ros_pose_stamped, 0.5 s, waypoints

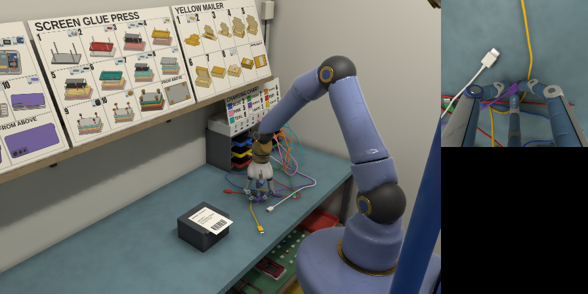R 480 -87 17, 0 2 -100, 99 14 0, 19, tips 0 -18 146, 15 8 145, -15 9 146. Base. Camera -130 816 759, 59 -67 -45, -75 -66 0
pose: {position: {x: 0.4796, y: -0.0874, z: 0.0171}, orientation: {x: -0.657, y: -0.754, z: -0.008, w: 0.005}}
gripper: {position: 0.0185}
thumb: {thumb_x: 0.0000, thumb_y: -0.0181, thumb_z: 0.1456}
index: {index_x: 0.0146, index_y: 0.0083, index_z: 0.1446}
middle: {middle_x: -0.0145, middle_y: 0.0086, middle_z: 0.1457}
base: {forward: 0.0000, left: 0.0000, turn_left: 0.000}

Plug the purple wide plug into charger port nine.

pose: {position: {x: 0.4776, y: -0.0884, z: 0.0164}, orientation: {x: -0.651, y: -0.750, z: -0.112, w: 0.043}}
gripper: {position: 0.0172}
thumb: {thumb_x: 0.0000, thumb_y: -0.0175, thumb_z: 0.1466}
index: {index_x: 0.0140, index_y: 0.0083, index_z: 0.1452}
middle: {middle_x: -0.0129, middle_y: 0.0077, middle_z: 0.1452}
